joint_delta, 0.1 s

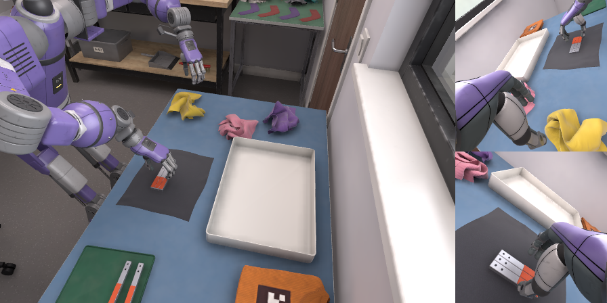R joints -61 138 48 126 23 -64 110, 445 -130 52, 2 0 -100, 100 4 2, 51, tips 15 14 124, 21 80 125, 4 80 125, -13 80 122. L joints 110 87 -94 124 91 -45 -10, 420 268 172, 0 0 -100, -71 70 0, 60, tips 15 -9 125, 21 -84 125, 4 -84 125, -12 -85 122. Torso joints 431. Base. Camera 790 -712 762, -15 71 -69, 97 24 3

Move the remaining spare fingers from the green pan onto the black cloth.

R552460492531532516464505t500498500i500503500m500503500r500503500 Lt500500500i500500500m500500500r500500500 B500500500
